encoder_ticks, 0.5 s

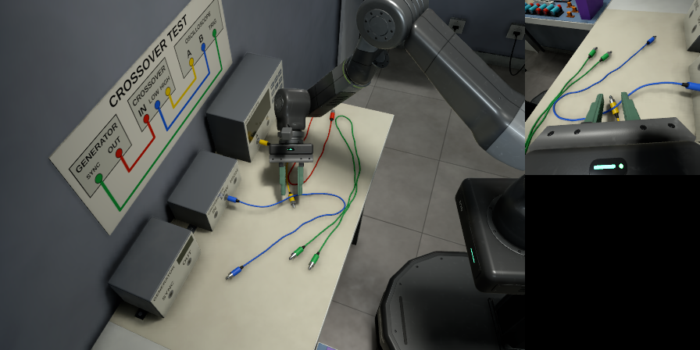R joints 34 70 74 -140 -75 -150, 577 -120 48, -2 76 -65, 100 3 0, 32. Torso joints 512. Camera 522 497 938, 12 -59 -80, -99 -8 -9
2433,2841,2890,456,1195,337,32,512

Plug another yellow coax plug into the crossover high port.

2455,2884,2815,418,1150,333,32,512
